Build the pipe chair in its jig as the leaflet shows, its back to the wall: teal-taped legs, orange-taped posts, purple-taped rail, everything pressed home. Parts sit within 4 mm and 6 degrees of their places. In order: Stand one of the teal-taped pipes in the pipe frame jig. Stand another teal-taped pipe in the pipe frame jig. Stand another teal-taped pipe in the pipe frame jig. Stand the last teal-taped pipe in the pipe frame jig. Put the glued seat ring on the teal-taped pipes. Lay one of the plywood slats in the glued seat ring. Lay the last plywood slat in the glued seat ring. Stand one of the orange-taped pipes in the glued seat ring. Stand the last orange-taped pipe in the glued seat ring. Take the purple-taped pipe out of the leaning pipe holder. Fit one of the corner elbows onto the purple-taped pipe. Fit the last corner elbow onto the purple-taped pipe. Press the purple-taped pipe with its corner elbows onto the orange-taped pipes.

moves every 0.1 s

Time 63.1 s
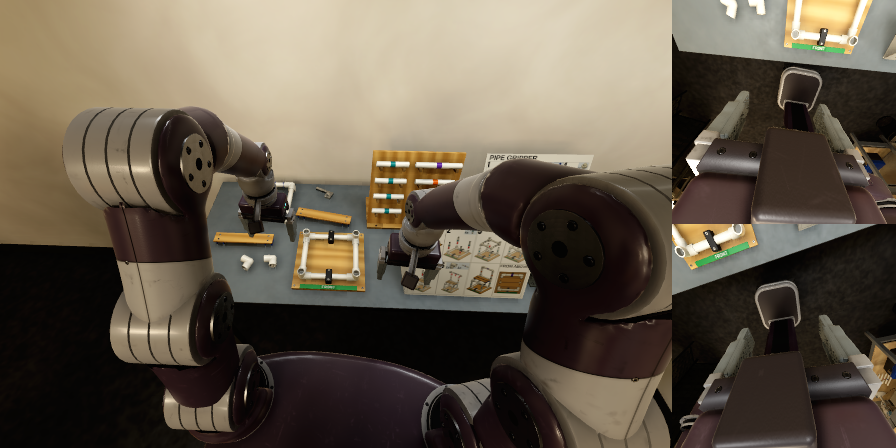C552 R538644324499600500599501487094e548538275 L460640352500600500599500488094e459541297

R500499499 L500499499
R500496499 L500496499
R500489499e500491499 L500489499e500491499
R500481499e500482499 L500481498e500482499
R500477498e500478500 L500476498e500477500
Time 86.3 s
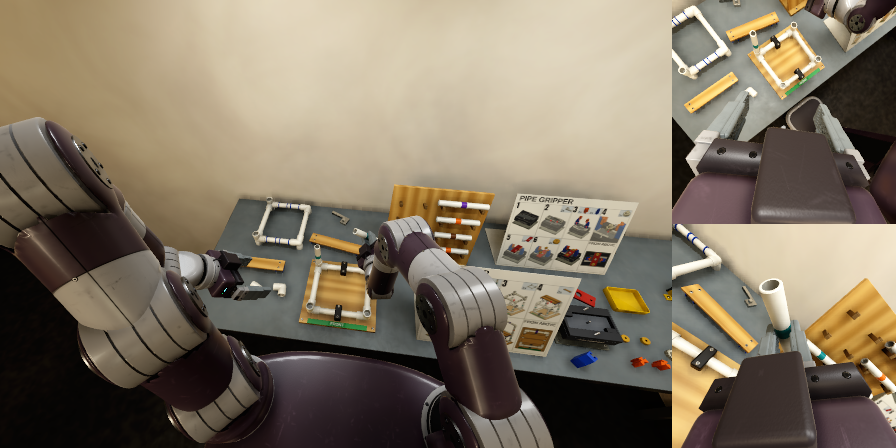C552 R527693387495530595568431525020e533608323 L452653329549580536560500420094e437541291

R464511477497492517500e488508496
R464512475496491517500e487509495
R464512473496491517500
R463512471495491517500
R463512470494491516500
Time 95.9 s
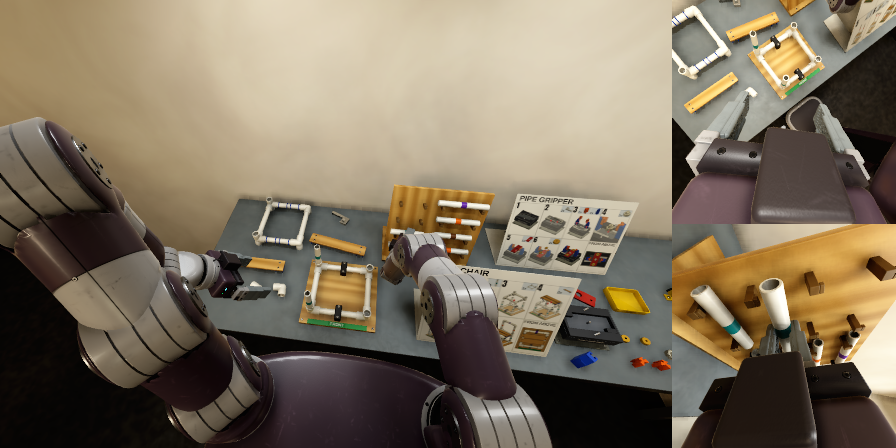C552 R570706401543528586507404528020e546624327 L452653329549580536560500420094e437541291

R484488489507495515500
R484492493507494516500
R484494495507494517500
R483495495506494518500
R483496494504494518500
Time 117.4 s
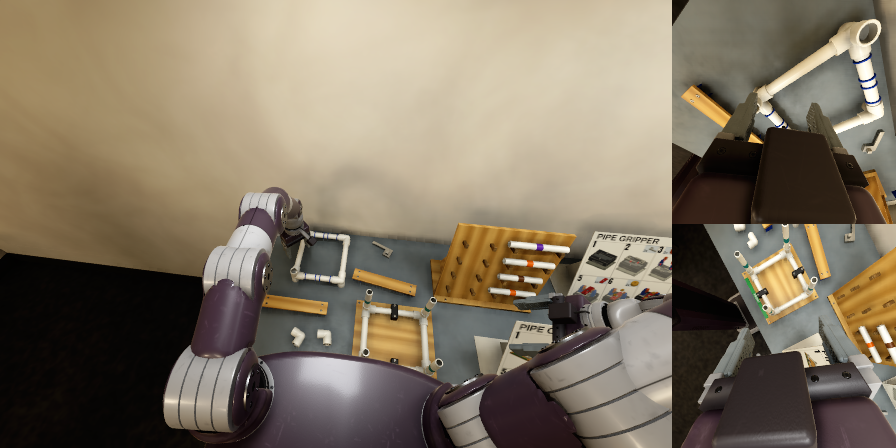C552 R596652300451584525544500590094e589546270 L464718393499600500579500561072e461612344

hold
hold
hold
hold
hold
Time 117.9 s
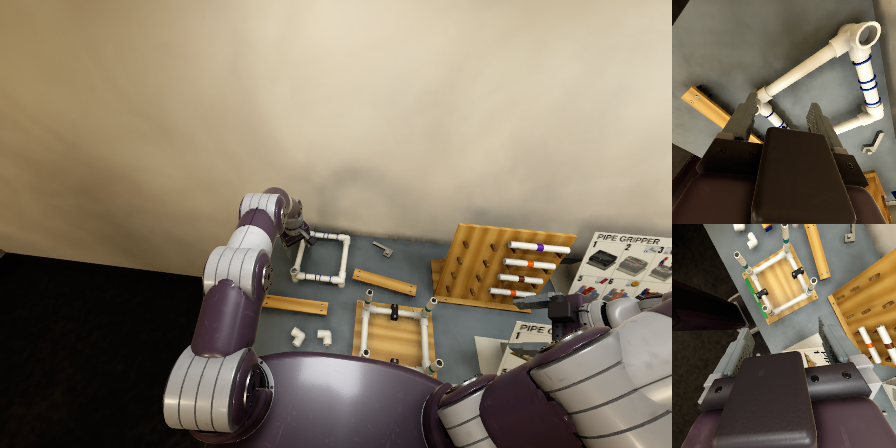C552 R597652300451584525544500590094e589546269 L464719392500600500579500561072e462612343

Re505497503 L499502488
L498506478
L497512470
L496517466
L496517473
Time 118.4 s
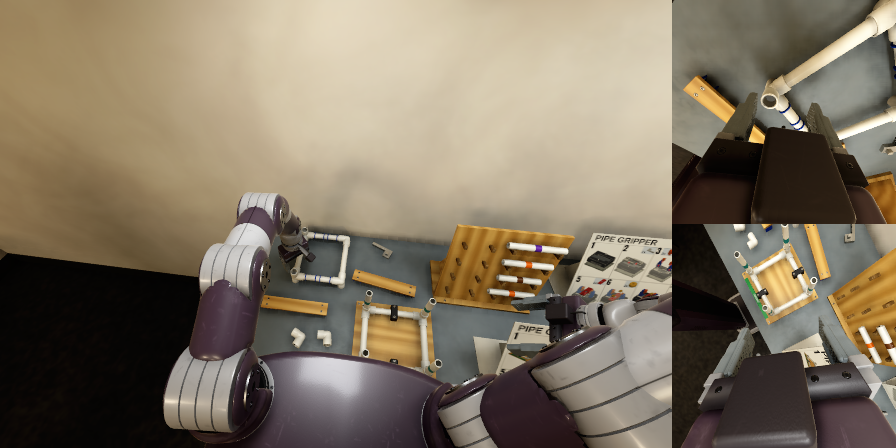C552 R597654300451584524544500590094e591547270 L463726381500600500579500561072e461611342

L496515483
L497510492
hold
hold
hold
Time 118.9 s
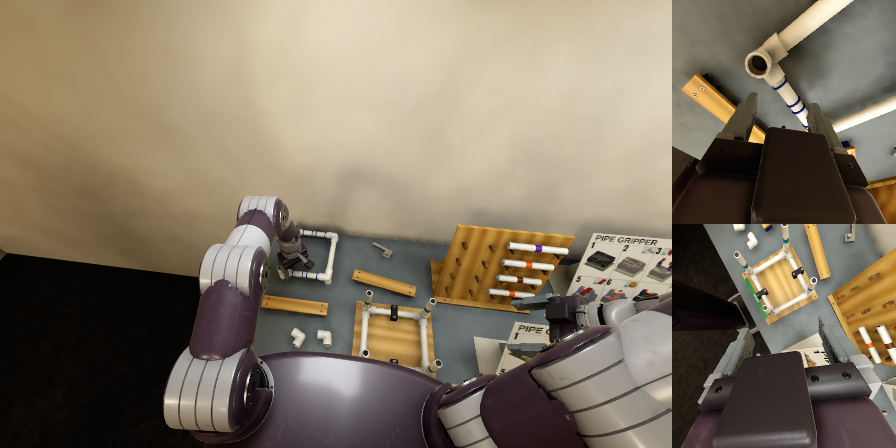C552 R597654300451584525544500590094e591547270 L462730377500600500579500561072e461613342

hold
hold
hold
L491498496
L481497495
L473497502
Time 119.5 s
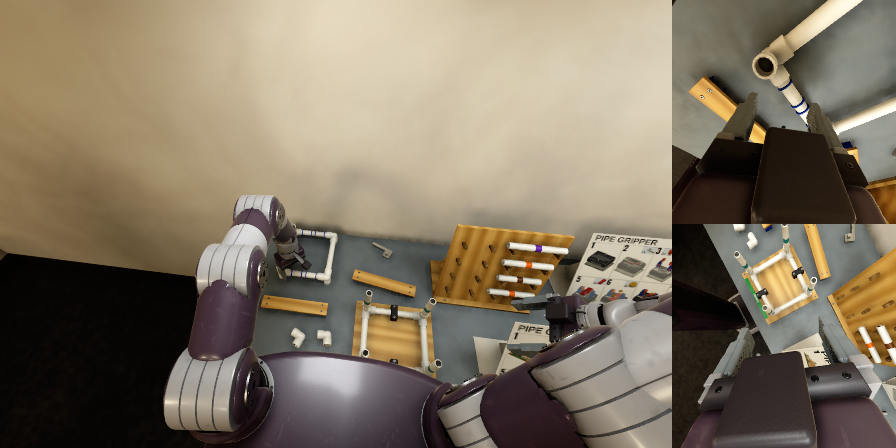C552 R596654300451584525544500590094e590547270 L458730376500600500579500561072e458612342

L470499509
L476501513
L485502512
L493501507
hold
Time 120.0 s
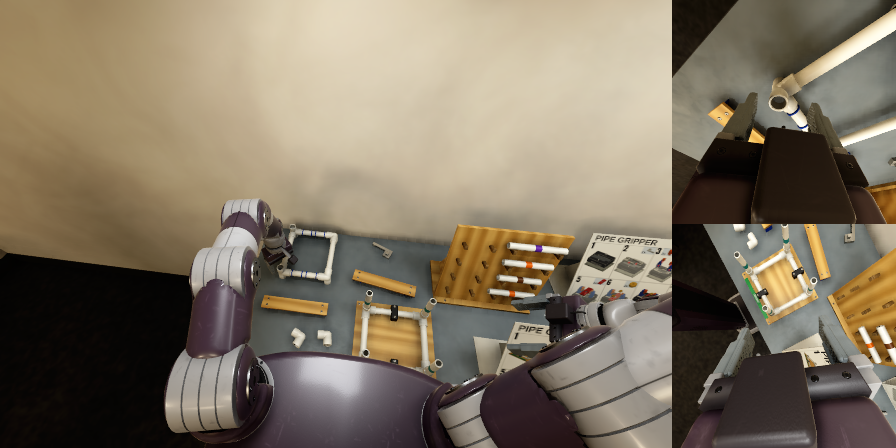C552 R597654300451584525544500590094e591547270 L449730381500600500579500561072e452616342

hold
hold
hold
hold
hold
L499510501
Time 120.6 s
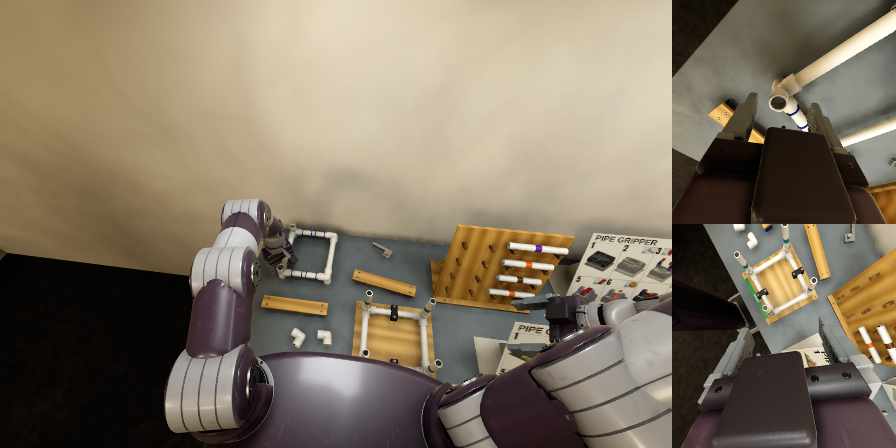C552 R597654300451584525544500590094e591547270 L448730382500600500579500561072e452616342

L499521502500499500500
L499527502
L500527501501500500500
L500524500
L500518499
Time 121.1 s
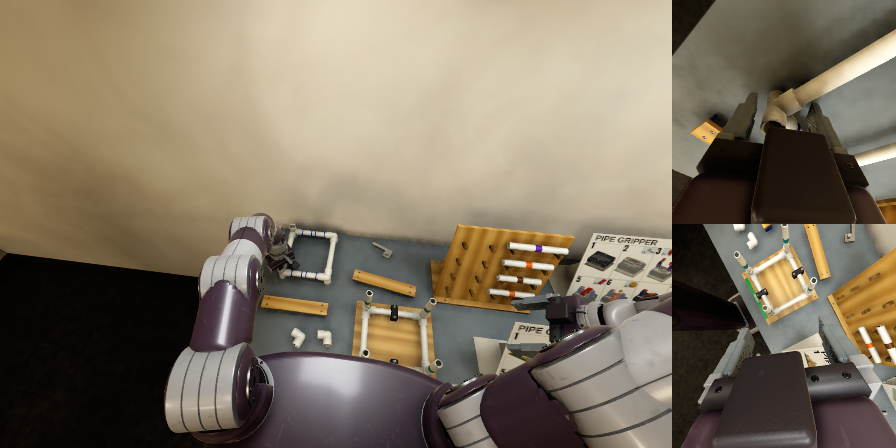C552 R597654300451584525544500590094e591547270 L448743383500600500579500561072e452630341

L499510499
hold
hold
L500499499
hold
L500499499500500500460
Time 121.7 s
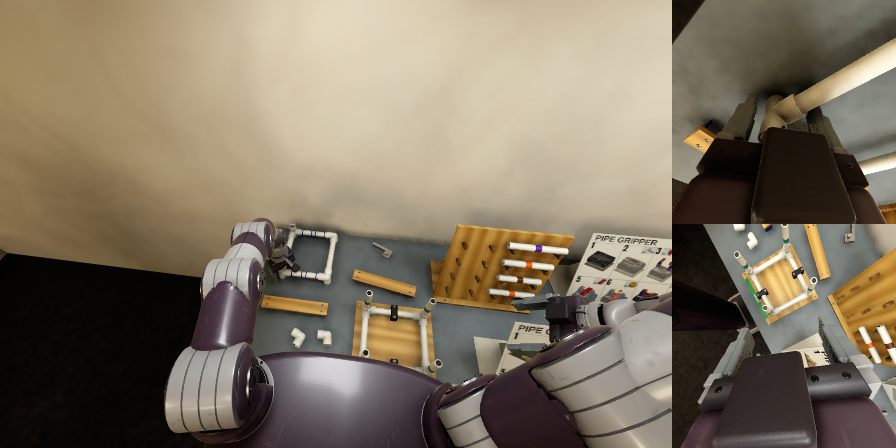C552 R597654300451584525544500590094e591547270 L448746383500600501579500561072e452633340

L500499499500500500460
L499499499500500500460
L499499499500500500490
L499499499500500500490
L500499499500500500490
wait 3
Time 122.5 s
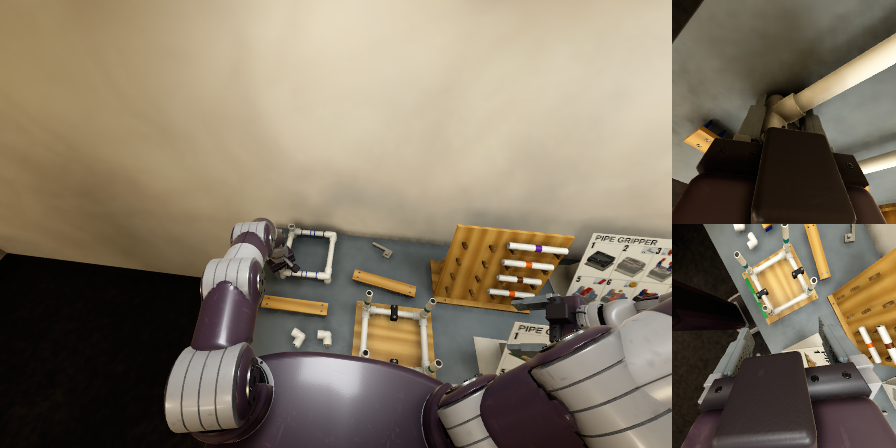C552 R597654300451584525544500590094e591547270 L448746383500600501579500561048e452633341

hold
L500484500
L502470498500502500500
L512463495501508499500
L521466487500515499500
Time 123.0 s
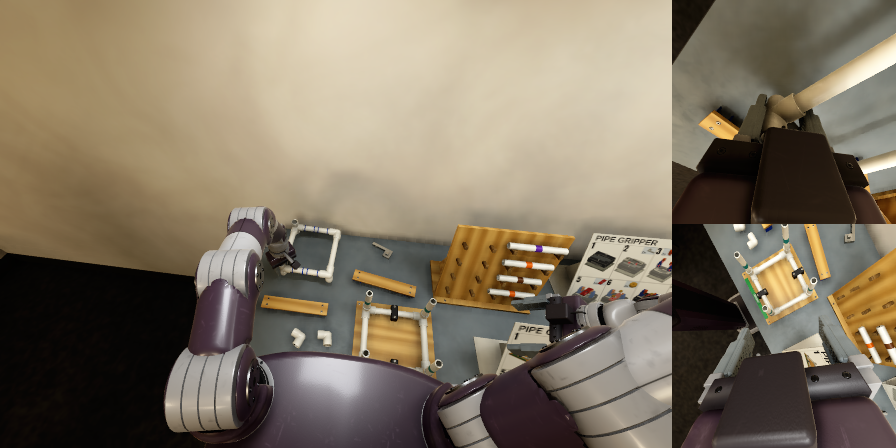C552 R597654300451584524544500590094e591547270 L452735381499600501584500554048e453622342

L526467485500518500500
L528469484499518499500
L528470484499518499500
L528470484500519499500
L528470484500519499500
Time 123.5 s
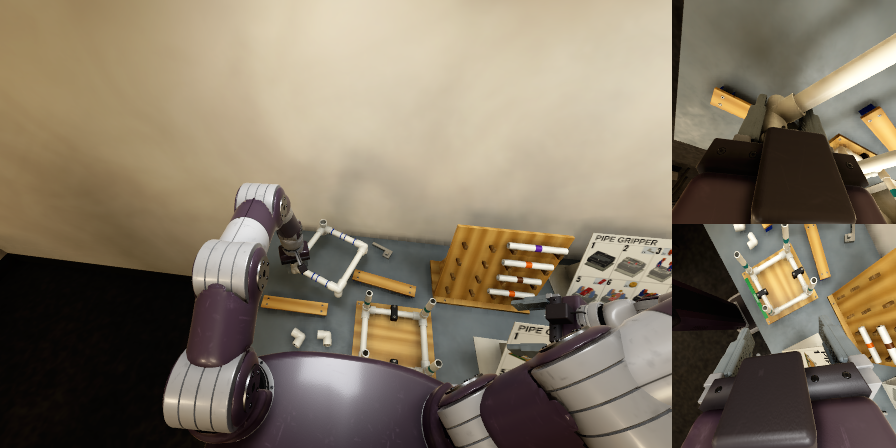C552 R597654300451584524544500590094e591547270 L466719373499600501598501521048e463602340

L529470483500518499500
L530470483499518499500
L531470483499519499500
L531471483499518499500
L532473482500518498500
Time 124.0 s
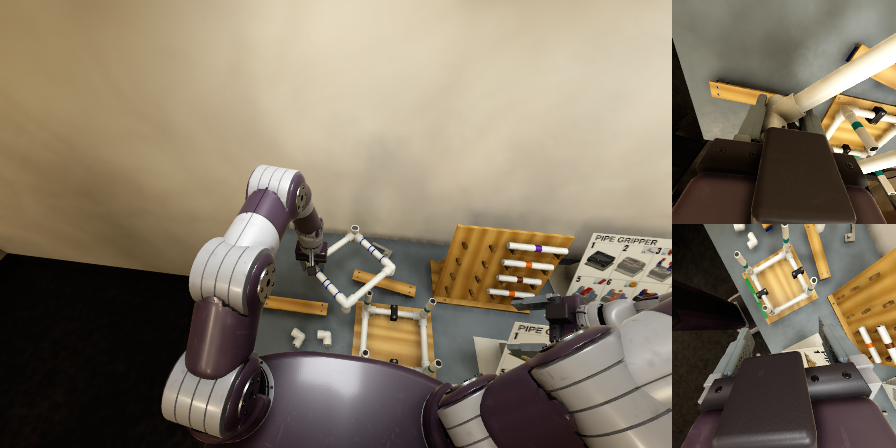C552 R596654300451584524544500590094e590547270 L483705364499600501599502487048e474587334

L533475481500519498500
L533477481499519499500
L534479482499519499500
L536482482499518498500
L537486481499518498500
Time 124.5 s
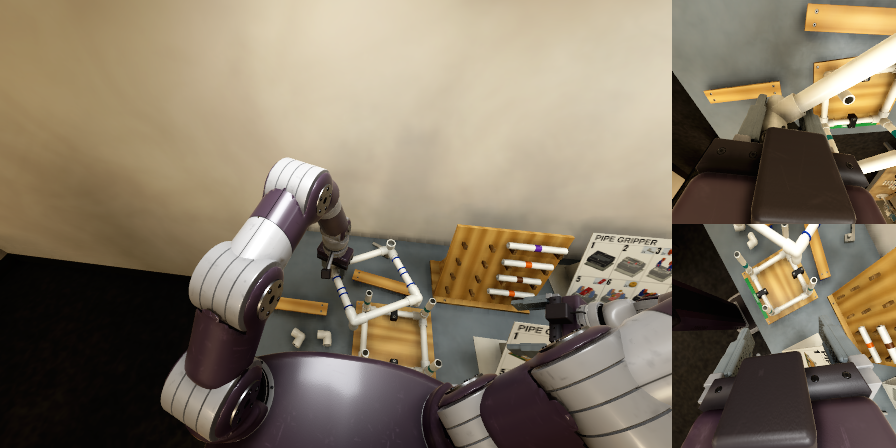C552 R596654300451584524544500590094e590547270 L501694355499600501589501454048e486577325

L538490480499519499500
L540494479500519499500
L541499479500519498500
L542506478499519498500
L540513479499517498500
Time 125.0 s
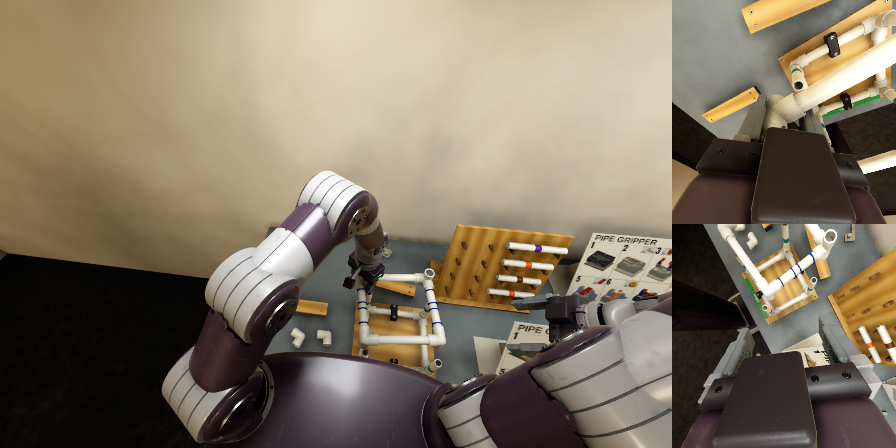C552 R596654300451584525544500590094e590547270 L523695345498600501567502426048e499577317

L526519485499511498500
L512521493499505498500
L503514497
hold
hold
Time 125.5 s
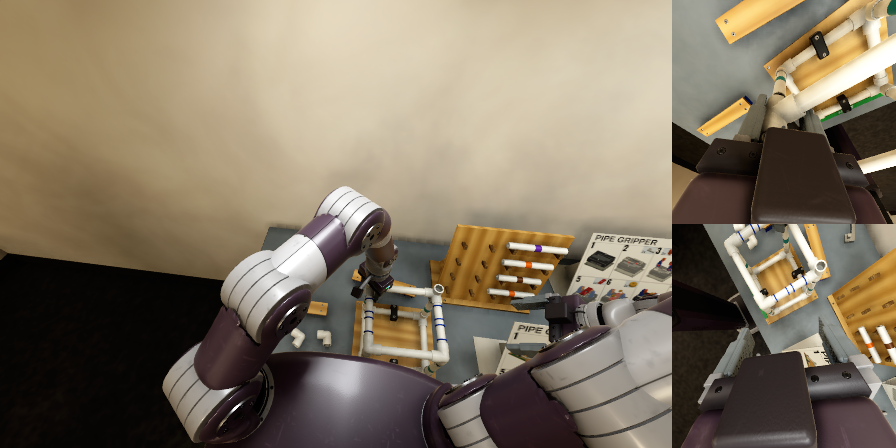C552 R596654300451584524544500590094e590547270 L528702342499600501562501421048e505585316

hold
L500499499499500499500
hold
L499498499
hold
